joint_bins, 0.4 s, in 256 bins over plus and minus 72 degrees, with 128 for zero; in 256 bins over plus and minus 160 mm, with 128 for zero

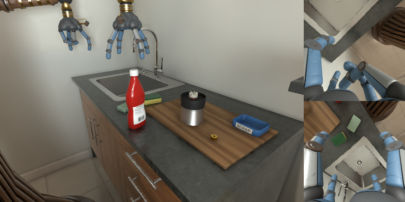R joints 13 50 -82 92 50 -98 -16, 577 110 246, 0 0 -100, 0 100 0, 195, tips 0 -110 179, 109 0 179, 0 109 179, -109 0 179. L joints -72 -51 77 118 50 -98 102, 428 526 244, 0 0 -100, 0 -100 0, 34, tips 0 -37 113, 90 0 179, 0 -90 179, 21 -1 132. Torso joints 649. Base. Camera 140 -651 365, 55 73 -40, 80 -61 -2

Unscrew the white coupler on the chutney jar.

128 128 128 128 128 128 128 255 128 128 128 128 128 128 128 128 128 128 128 128 128 128 128 128 128 128 128 47 128 128 128 128 128 128 128 128 128 128 128 128 112 128 128 128
